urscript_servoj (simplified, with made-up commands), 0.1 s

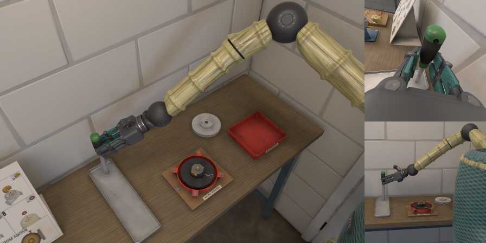R joints 116 18 36 87 129 -15 -1, 986 34 165, 67 63 -41, 68 -73 -2, 31. Torso joints 698. Base. Camera 462 503 1042, 28 -59 -76, -91 -42 0
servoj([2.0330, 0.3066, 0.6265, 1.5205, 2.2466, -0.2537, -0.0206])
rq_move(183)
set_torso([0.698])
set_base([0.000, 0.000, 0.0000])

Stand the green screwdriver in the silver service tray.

servoj([2.0338, 0.3059, 0.6248, 1.5216, 2.2477, -0.2547, -0.0209])
rq_move(255)
